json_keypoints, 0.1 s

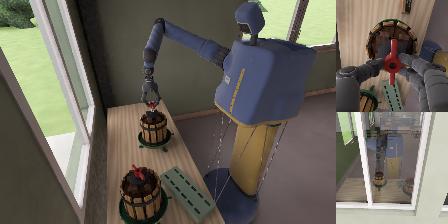R 611 -305 393, 0 0 -100, -100 1 0, 24, tips 0 -24 176, 15 23 177, -15 22 178. Base. Camera 890 893 1095, -27 -80 -54, -94 34 -4
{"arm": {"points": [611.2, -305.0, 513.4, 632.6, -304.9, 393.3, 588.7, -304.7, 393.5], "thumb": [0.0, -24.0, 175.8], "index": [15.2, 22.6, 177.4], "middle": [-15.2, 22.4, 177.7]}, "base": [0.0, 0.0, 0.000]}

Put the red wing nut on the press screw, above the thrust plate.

{"arm": {"points": [612.5, -304.9, 512.0, 625.8, -304.5, 391.8, 596.6, -304.3, 392.1], "thumb": [0.0, 3.6, 163.5], "index": [15.2, 2.0, 169.8], "middle": [-15.2, 1.8, 169.2]}}
